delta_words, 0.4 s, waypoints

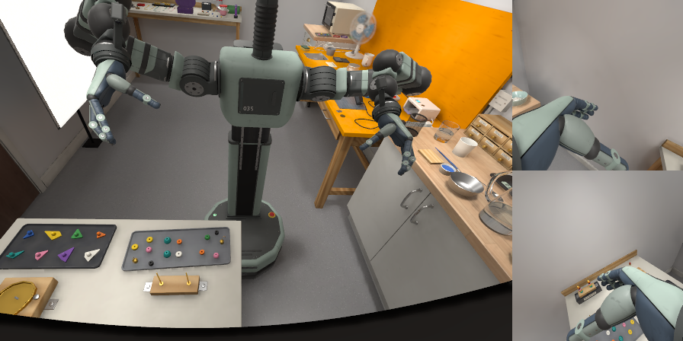R -202 247 377, 73 52 -43, -64 31 -71, 81, tips 13 -10 103, 18 89 104, 3 90 105, -11 90 102. L 327 331 428, -57 52 -64, -77 -8 63, 81, tips 13 10 103, 18 -89 104, 3 -89 105, -11 -90 102. Base. Camera 682, 6 68 73, 100 -9 0

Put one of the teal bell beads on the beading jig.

R near 1 close 3i497500500m500472495r500483501 L near 1 B500500500
